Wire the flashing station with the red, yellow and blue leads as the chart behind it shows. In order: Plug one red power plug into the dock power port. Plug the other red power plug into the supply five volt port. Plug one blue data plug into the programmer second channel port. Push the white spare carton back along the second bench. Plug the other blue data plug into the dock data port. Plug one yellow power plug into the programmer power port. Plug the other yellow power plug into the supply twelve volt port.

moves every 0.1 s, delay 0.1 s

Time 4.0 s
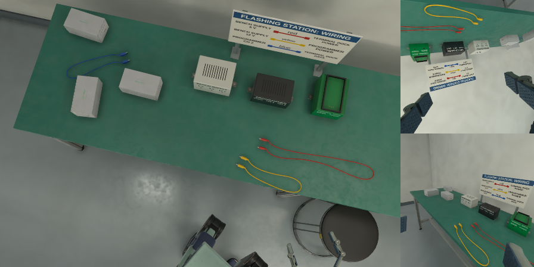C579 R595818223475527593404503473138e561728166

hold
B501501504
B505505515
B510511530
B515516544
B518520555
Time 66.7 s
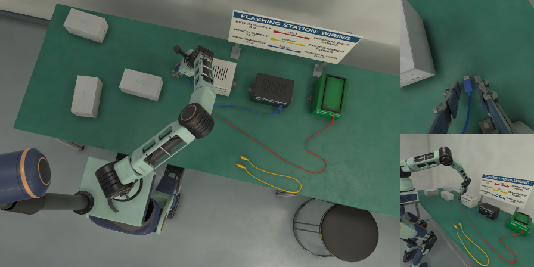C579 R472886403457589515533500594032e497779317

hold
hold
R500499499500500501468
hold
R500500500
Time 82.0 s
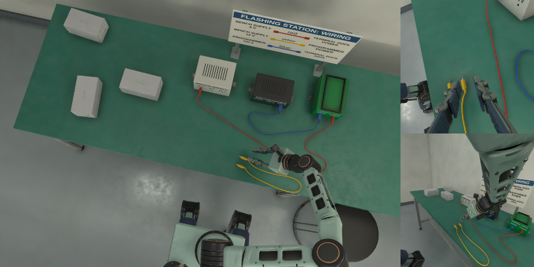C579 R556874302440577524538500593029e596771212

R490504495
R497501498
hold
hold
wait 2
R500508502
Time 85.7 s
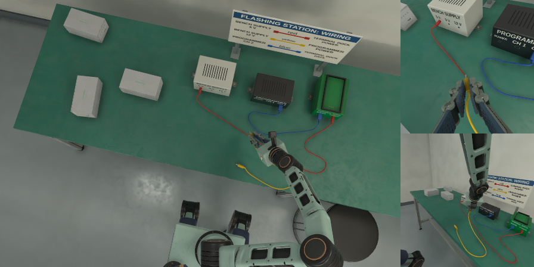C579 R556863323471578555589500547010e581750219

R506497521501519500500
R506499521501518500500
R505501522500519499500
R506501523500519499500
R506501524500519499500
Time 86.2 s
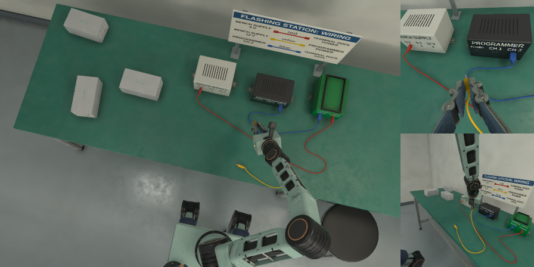C579 R559864335491578562599500513010e569743233

R507502526500519500500
R508503529500519500500
R508504530500518500500
R506504528500513499500
R504504522500506499500
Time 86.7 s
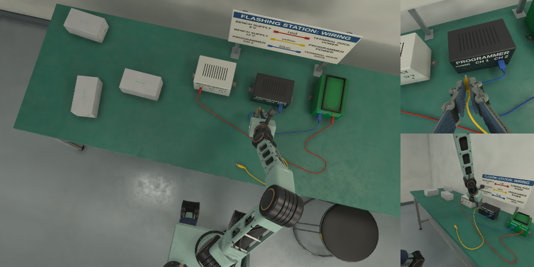C579 R563866348510578562599501483010e555741249

R503503512
hold
R500500500
hold
R500501500
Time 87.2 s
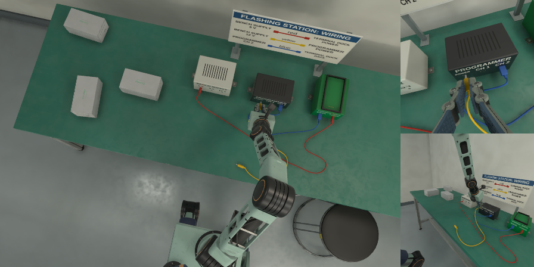C579 R564867353512578561598500480010e550742256

R499507500
R497515501501501500500
R495524503
R495528504
R497523509
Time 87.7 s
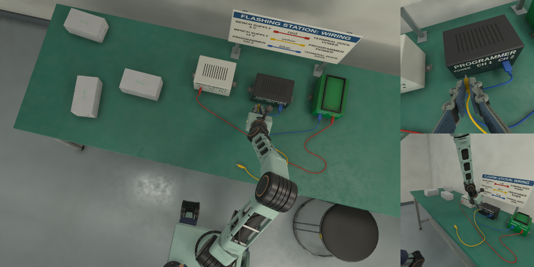C579 R562875353513578562598500479010e553746259

R499515512
R500507511
R501502509
R502499509
R502499509
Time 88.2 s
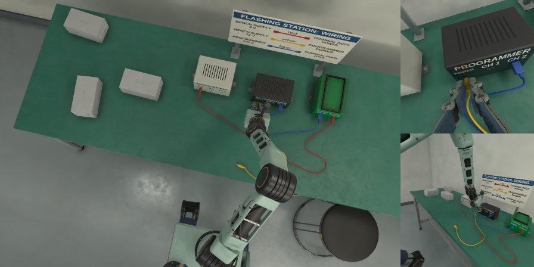C579 R562881359513578561598500479010e554753265

R502499510
R502498512
R503498514
R503498516
hold
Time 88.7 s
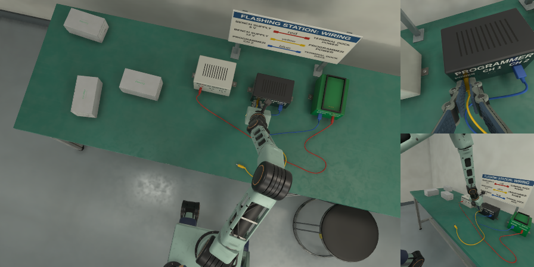C579 R562881361512579560598501479011e552753267

R502498511
R501499506
R500499501e514503494
R499500500
R500500500
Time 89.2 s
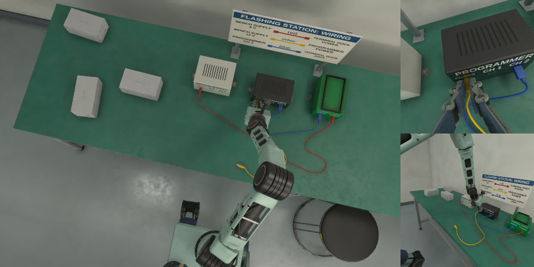C579 R562881361513578561598500479010e554754266

hold
hold
R499500499
hold
hold
R499500498500500500516
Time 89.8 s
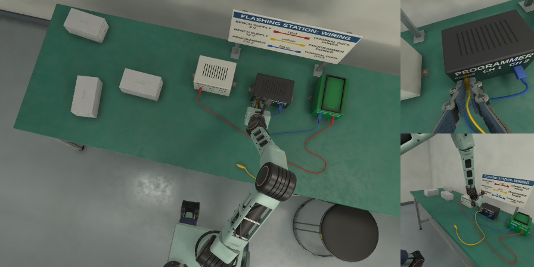C579 R562881361513578562598500479010e554754266

hold
hold
hold
hold
hold
R500496497
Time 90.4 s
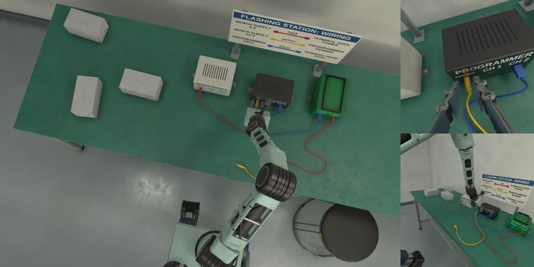C579 R562880360513578562598500479027e554754266

R498490492
R496483483500497500500
R494479473500492500500
R494481468500488500500
R493487467499484500500
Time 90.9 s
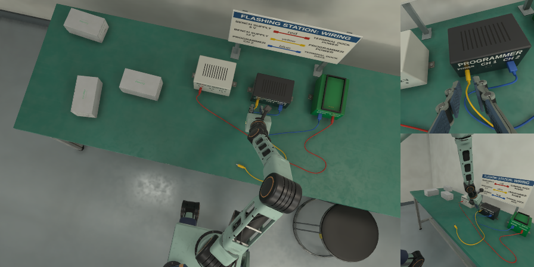C579 R560872350507577563599500489027e558746254

R493492469499481500500
R494494471500480500500
R494496472500480501500
R494497473500480501500
R494499474500480501500
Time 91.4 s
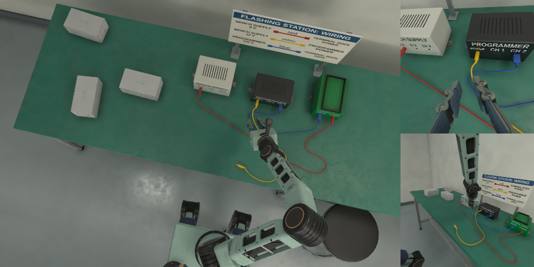C579 R557868336487578562598500521027e572746237

R495499476500480501500
R495500476500481501500
R495500475500481501500
R495501475500481501500
R495502476500480501500
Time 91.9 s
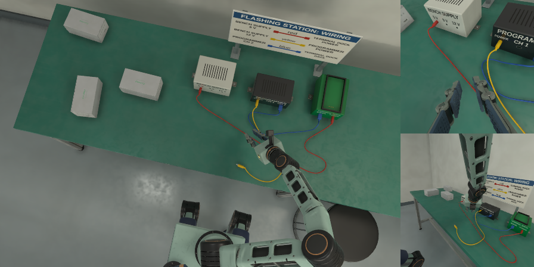C579 R554867321464577553582500557027e587757217

R494504475500480501500
R494505474500481500500
R494506473500481500500
R494508472499481501500
R493510470499481501500
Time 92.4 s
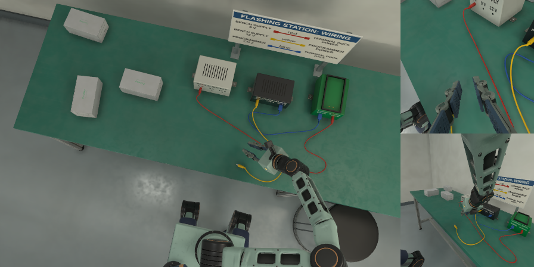C579 R551869308449577539560499580027e593765209

R493511466500481500500
R493511467500485500500
R495510474499492501500
R496507484499496500500
R498503493
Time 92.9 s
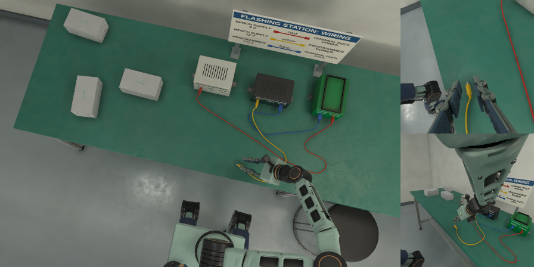C579 R548875293440576525538500592027e596771203

hold
hold
R500500500
R500502500
R499508501
R498516502499501499500
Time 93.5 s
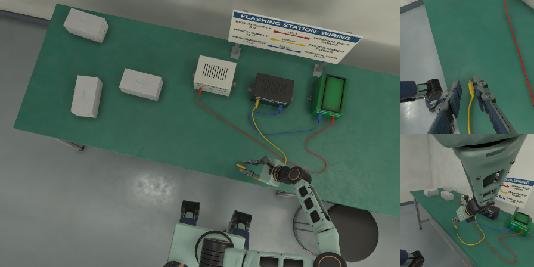C579 R548876292441577524537500593027e596771203

R497522503499501498500
R498523502
R499519501
R500513500
R500506500
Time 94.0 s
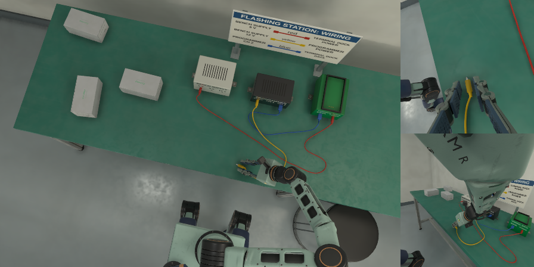C579 R547887293442578524538500593027e599777208

hold
hold
R500500500500500499473
hold
hold
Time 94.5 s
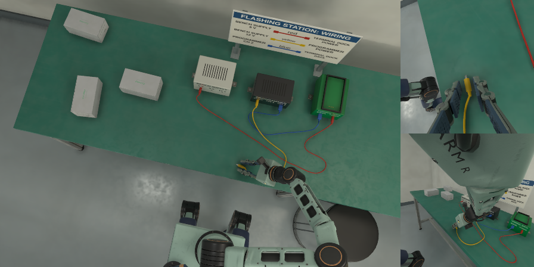C579 R547888293442578524538500593020e599777209

hold
hold
hold
hold
hold
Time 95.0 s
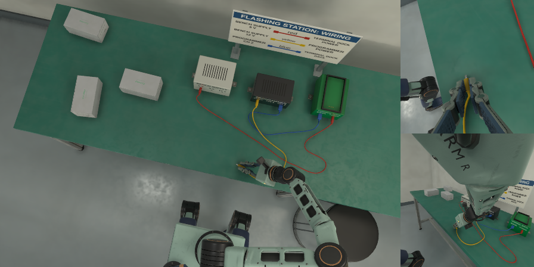C579 R547888293443578524538500593010e599777209

R500491500
R499481502500501500500
R498473509500505500500
R496470518500510500500
R495476525500514501500
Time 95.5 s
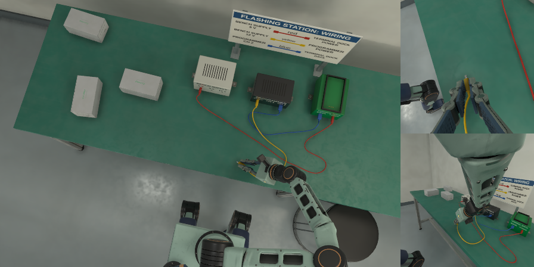C579 R547879295444579527543500590010e597771207

R493485530500517501500
R494492532500519500500
R494494530501519499500
R495495527501519499500
R496496526501519500500
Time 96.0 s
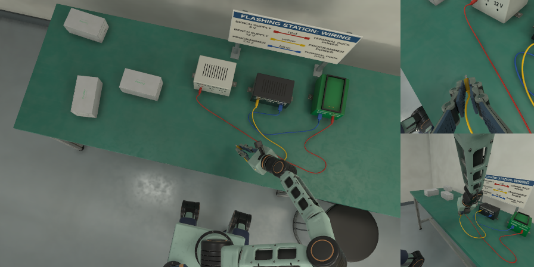C579 R543872311455579543569500572010e590760215

R495497526500519500500
R495498525500519500500
R495498525500519499500
R496499525500519499500
R495500525500519499500
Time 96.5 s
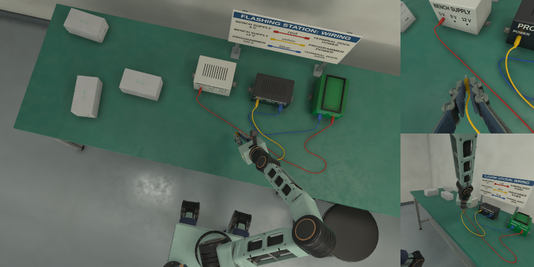C579 R540871326475579556592501540010e575747233

R495500525501519500500
R495500526501519500500
R495501527500519499500
R494502529500519499500e456494536
R494503531500519500500e457498535
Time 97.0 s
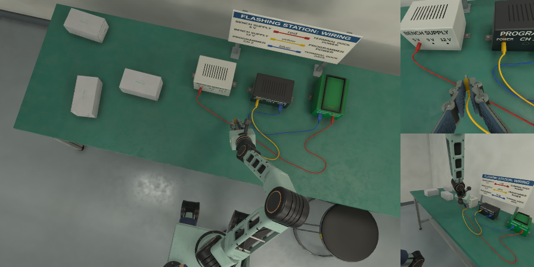C579 R537872338494579561600500509010e559743249

R493505533500519500500e455503536
R492506534500517500500e455506534
R492506530500512500500e464508527
R493505523500506500500e478508518
R496503512e490505509
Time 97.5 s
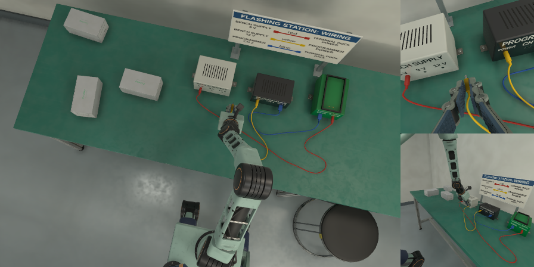C579 R534875355511579560598501481010e537744266

R499501504e498502503
Re502500500
R500500500
R498501500
R493503503
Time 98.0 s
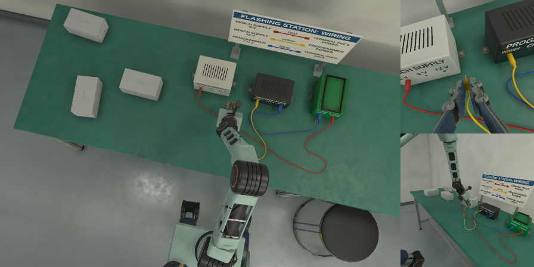C579 R533876357512579560598500480010e534746268

R486505506
R479507510
R474508512
R480507516
R488505517e487509510
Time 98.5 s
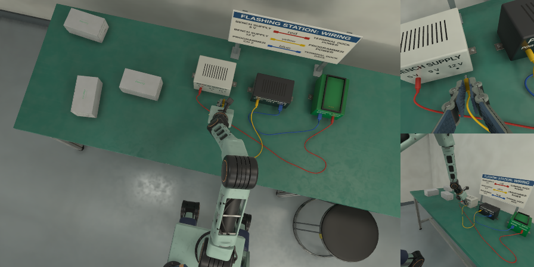C579 R524879361512579560598500480010e528749272

R496502514e492507507
R500500510500500500500e496504504
R501499509e497503503
R501500508e497503503
R502499509e496502503
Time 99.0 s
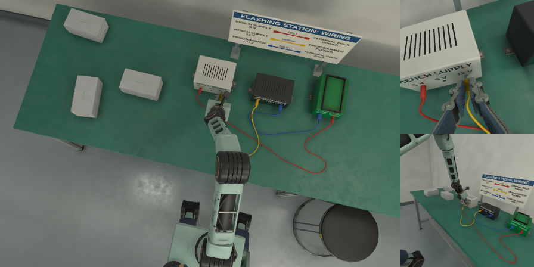C579 R522881368512580559598500480011e523752276

R502498510e495503503
R502498513e497504503
R503498514
hold
hold
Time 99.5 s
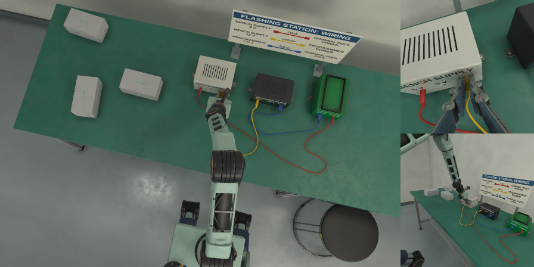C579 R523881370512581557598500480010e519753277

R500498503
R499498498
R499498497
hold
hold
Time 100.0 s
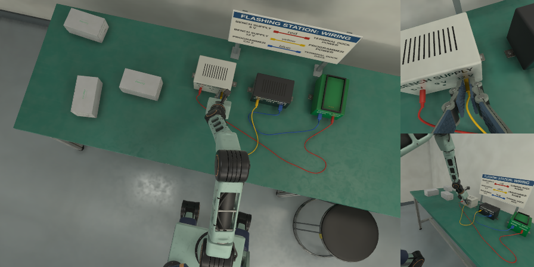C579 R523881370512579560598500480010e523753277

R499499498500500500516
hold
R499499498
hold
hold
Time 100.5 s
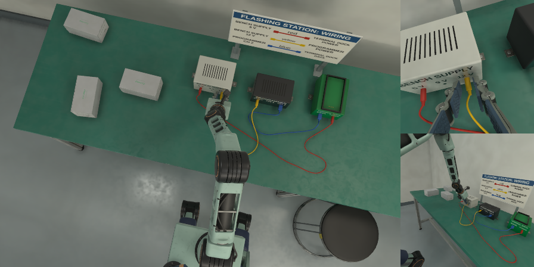C579 R522880369512579560598500480027e523752277

hold
R500497498
R499491493
R497483487
R495476481
R494470476
R494466472
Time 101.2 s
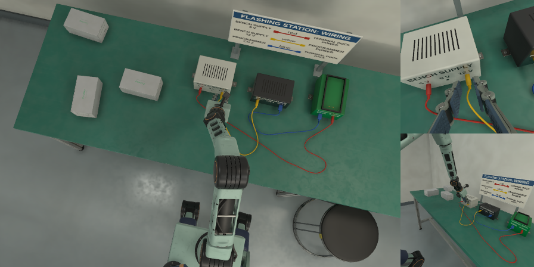C579 R521873364512579560598500480027e521746271

R494463470499500500540
R493463469499500500540
R492465471500500500540e484475459
R494468474500500500540
R496474478500500500539
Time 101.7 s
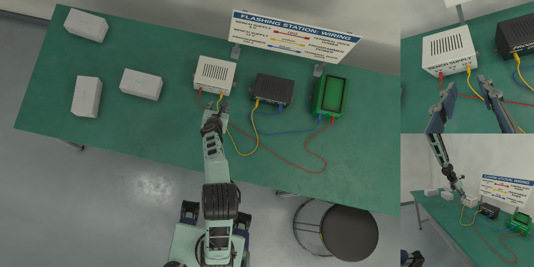C579 R518854348512579560598500480051e513730250

R496481483
R498489490
R500496496
hold
hold
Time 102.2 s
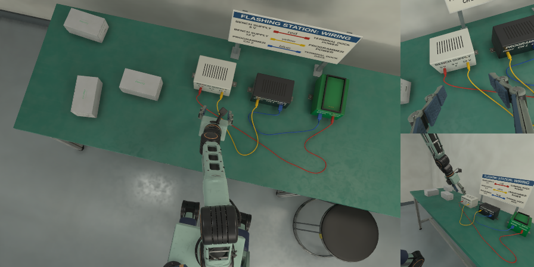C579 R517844341512579560598500480090e512725237

hold
hold
hold
hold
hold
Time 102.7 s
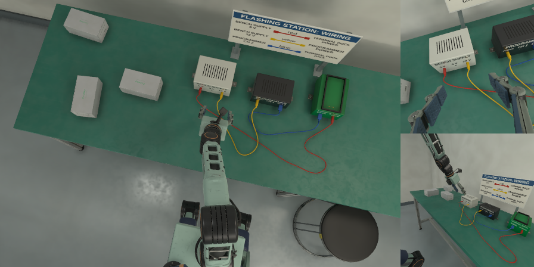C579 R517845341512579560598500480090e512725238

hold
hold
hold
hold
hold
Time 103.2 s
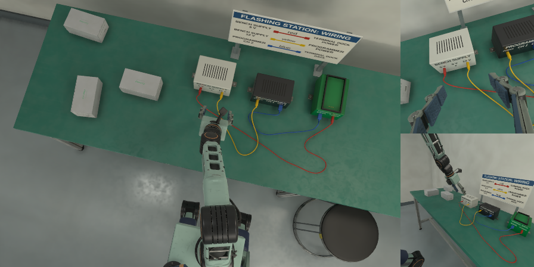C579 R517845341512579560598500480090e512725238

done
